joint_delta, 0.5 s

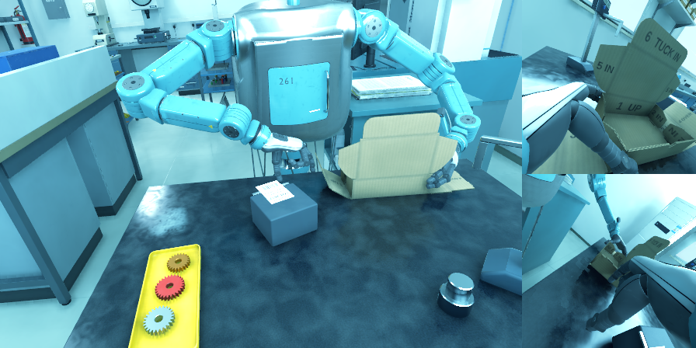R joints 71 53 -87 118 89 -33 -31, 397 -75 61, 2 24 -97, 12 96 24, 55, tips 15 -3 124, 16 90 125, 6 43 75. L joints 8 60 -24 95 142 -37 -25, 439 249 40, -9 -91 -41, -99 10 0, 96, tips 16 22 118, 21 -118 117, 5 -115 121. Torso joints 245. Base. Camera 1129 -250 477, -87 9 -48, 15 99 -8

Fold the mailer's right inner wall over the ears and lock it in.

R433476528488556620400475t499517500i499484500m500500499 L500501500501500501502500t500497502i500502501m499502500 B500500500
